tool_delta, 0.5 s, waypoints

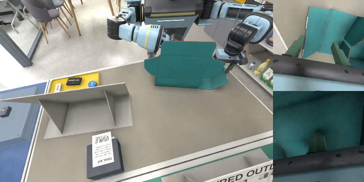R 184 572 554, 9 99 -10, -98 10 14, 0. L 415 514 521, -3 100 2, -99 -3 14, 70. Base. Camera 587, -5 78 62, 100 7 0

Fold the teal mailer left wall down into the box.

R500500510500502500500 L502549490498500500499 B500500500
